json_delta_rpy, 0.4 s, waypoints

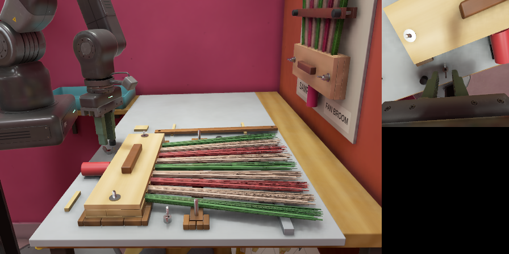R 300 -201 60, 0 0 -100, -47 -88 0, 26. Base. Camera 406 -969 349, 13 93 -34, 99 -15 -4

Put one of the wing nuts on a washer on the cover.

{"arm": {"position": {"x": -0.7, "y": -0.6, "z": -28.6}}, "base": {"forward": 0.0, "left": -0.1, "turn_left": 0.0}}
